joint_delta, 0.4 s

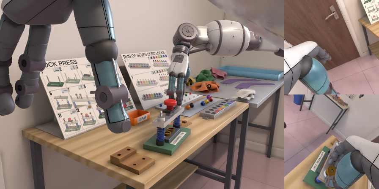R joints 138 60 -97 97 127 -73 -62, 712 -263 140, 1 0 -100, -6 100 -1, 31, tips 22 32 153, 33 84 154, 9 84 155. L joints 131 85 -62 123 86 -88 37, 598 428 307, 0 0 -100, -100 0 0, 119, tips 22 14 152, 30 -130 154, 6 -130 154. Torso joints 268. Base. Camera 396 625 387, 45 -86 -24, -88 -47 2

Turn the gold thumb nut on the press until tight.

R467373527371531187065499t500501500i500500500m500501500 L498501499501500502500500 T502 B500500500
